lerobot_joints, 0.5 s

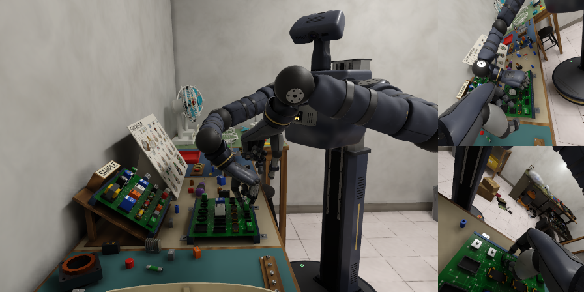R joints 75 -5 -83 55 111 -86 -89, 463 128 46, 1 1 -100, -84 55 0, 0, tips 14 36 123, 16 57 125, 7 45 63, -10 43 56, -22 41 51. L joints 73 59 -57 90 113 -89 -58, 506 279 194, 0 0 -100, -1 100 0, 15, tips 14 -26 124, 15 -68 126, 6 -43 74, -10 -40 66, -21 -39 59. Torso joints 636. Base. Camera 906 815 401, -45 -87 -21, -88 47 -3
{"right_j1.pos": 75.2, "right_j2.pos": -5.2, "right_j3.pos": -83.3, "right_j4.pos": 54.9, "right_j5.pos": 110.6, "right_j6.pos": -86.2, "right_j7.pos": -89.5, "right_grip.pos": 0, "right_thumb_x.pos": 13.8, "right_thumb_y.pos": 36.1, "right_thumb_z.pos": 123.0, "right_index_x.pos": 16.3, "right_index_y.pos": 56.8, "right_index_z.pos": 125.2, "right_middle_x.pos": 6.7, "right_middle_y.pos": 45.0, "right_middle_z.pos": 63.2, "right_ring_x.pos": -10.0, "right_ring_y.pos": 43.1, "right_ring_z.pos": 56.2, "right_little_x.pos": -21.6, "right_little_y.pos": 41.3, "right_little_z.pos": 51.0, "left_j1.pos": 73.1, "left_j2.pos": 59.1, "left_j3.pos": -56.9, "left_j4.pos": 89.6, "left_j5.pos": 113.3, "left_j6.pos": -89.4, "left_j7.pos": -58.0, "left_grip.pos": 15, "left_thumb_x.pos": 14.2, "left_thumb_y.pos": -25.6, "left_thumb_z.pos": 123.9, "left_index_x.pos": 15.3, "left_index_y.pos": -67.5, "left_index_z.pos": 125.7, "left_middle_x.pos": 6.5, "left_middle_y.pos": -43.1, "left_middle_z.pos": 74.4, "left_ring_x.pos": -9.8, "left_ring_y.pos": -40.2, "left_ring_z.pos": 65.9, "left_little_x.pos": -20.9, "left_little_y.pos": -39.5, "left_little_z.pos": 59.3, "t1.pos": 636.1, "forward.pos": 0.0, "left.pos": 0.0, "turn_left.pos": 0.0}

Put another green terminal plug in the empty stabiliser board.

{"right_j1.pos": 74.5, "right_j2.pos": -5.9, "right_j3.pos": -83.6, "right_j4.pos": 53.3, "right_j5.pos": 110.0, "right_j6.pos": -86.4, "right_j7.pos": -90.3, "right_grip.pos": 0, "right_thumb_x.pos": 19.5, "right_thumb_y.pos": 68.3, "right_thumb_z.pos": 108.0, "right_index_x.pos": 22.9, "right_index_y.pos": 23.6, "right_index_z.pos": 106.9, "right_middle_x.pos": 6.7, "right_middle_y.pos": 44.9, "right_middle_z.pos": 63.0, "right_ring_x.pos": -10.2, "right_ring_y.pos": 42.4, "right_ring_z.pos": 56.6, "right_little_x.pos": -21.3, "right_little_y.pos": 41.3, "right_little_z.pos": 50.9, "left_j1.pos": 73.3, "left_j2.pos": 58.8, "left_j3.pos": -57.0, "left_j4.pos": 88.9, "left_j5.pos": 113.3, "left_j6.pos": -89.7, "left_j7.pos": -58.2, "left_grip.pos": 15, "left_thumb_x.pos": 14.3, "left_thumb_y.pos": -25.5, "left_thumb_z.pos": 123.9, "left_index_x.pos": 15.2, "left_index_y.pos": -66.4, "left_index_z.pos": 125.6, "left_middle_x.pos": 6.4, "left_middle_y.pos": -43.3, "left_middle_z.pos": 74.2, "left_ring_x.pos": -9.9, "left_ring_y.pos": -40.8, "left_ring_z.pos": 65.1, "left_little_x.pos": -20.8, "left_little_y.pos": -39.6, "left_little_z.pos": 58.8, "t1.pos": 634.7, "forward.pos": 0.0, "left.pos": 0.0, "turn_left.pos": 0.0}
